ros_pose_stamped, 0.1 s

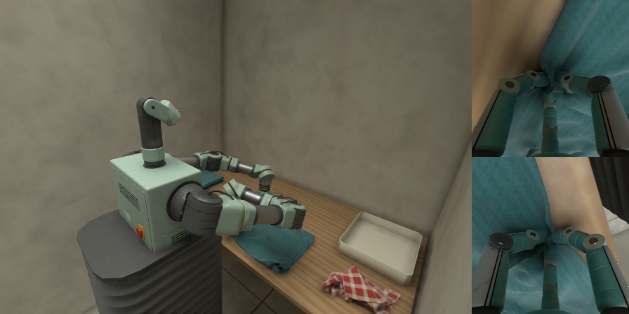R 354 -21 814, 0 0 -100, -50 87 0, 6, tips 0 -13 144, 8 5 143, -9 5 143. L 585 -23 815, 0 0 -100, -50 -86 0, 5, tips 0 13 144, 7 -4 144, -9 -6 144. Base. Camera -254 -624 1531, 67 65 -36, 70 -71 2
right_pose: {position: {x: 0.3540, y: -0.0208, z: 0.8139}, orientation: {x: 0.258, y: -0.966, z: 0.000, w: 0.001}}
right_gripper: {position: 0.0059}
right_thumb: {thumb_x: 0.0000, thumb_y: -0.0128, thumb_z: 0.1437}
right_index: {index_x: 0.0083, index_y: 0.0046, index_z: 0.1430}
right_middle: {middle_x: -0.0092, middle_y: 0.0051, middle_z: 0.1429}
left_pose: {position: {x: 0.5854, y: -0.0232, z: 0.8154}, orientation: {x: 0.965, y: -0.261, z: 0.002, w: 0.000}}
left_gripper: {position: 0.0051}
left_thumb: {thumb_x: 0.0000, thumb_y: 0.0127, thumb_z: 0.1440}
left_index: {index_x: 0.0072, index_y: -0.0040, index_z: 0.1437}
left_middle: {middle_x: -0.0089, middle_y: -0.0060, middle_z: 0.1437}
base: {forward: 0.0000, left: 0.0000, turn_left: 0.000}

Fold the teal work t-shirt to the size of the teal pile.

right_pose: {position: {x: 0.3544, y: -0.0209, z: 0.8129}, orientation: {x: 0.258, y: -0.966, z: 0.000, w: 0.001}}
right_gripper: {position: 0.0155}
right_thumb: {thumb_x: 0.0000, thumb_y: 0.0090, thumb_z: 0.1306}
right_index: {index_x: -0.0167, index_y: -0.0102, index_z: 0.1225}
right_middle: {middle_x: 0.0164, middle_y: -0.0096, middle_z: 0.1227}
left_pose: {position: {x: 0.5850, y: -0.0227, z: 0.8119}, orientation: {x: 0.965, y: -0.261, z: 0.000, w: 0.000}}
left_gripper: {position: 0.0183}
left_thumb: {thumb_x: 0.0000, thumb_y: -0.0092, thumb_z: 0.1313}
left_index: {index_x: -0.0193, index_y: 0.0108, index_z: 0.1211}
left_middle: {middle_x: 0.0175, middle_y: 0.0099, middle_z: 0.1221}
